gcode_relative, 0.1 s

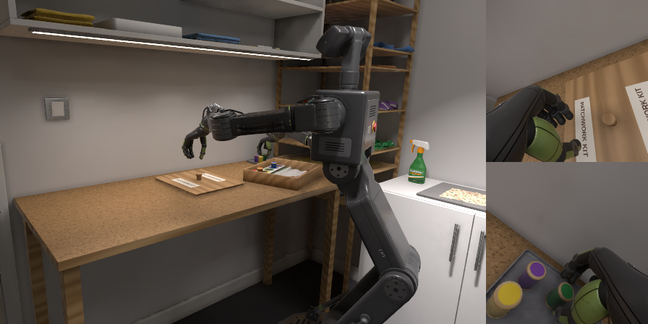R 609 -562 43, 17 -6 -98, 93 -31 18, 40, tips 15 19 124, 24 75 125, 6 74 125, -10 40 66, -21 39 59. L 640 57 136, 0 0 -100, -100 -8 0, 31, tips 15 -24 124, 21 -70 125, 4 -70 126, -13 -70 122, -27 -72 109. Base. Camera -270 1279 453, 47 -85 -22, -87 -49 3

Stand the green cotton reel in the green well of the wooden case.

T1 G91 G1 X-1.1 Y0.4 Z-0.4 A0.0 B0.0 C0.0 S30.9
T1 M100 (thumb) -0.1 3.1 0.0
T1 M100 (index) 0.0 -2.0 0.0
T1 M100 (middle) 0.0 -2.5 0.0
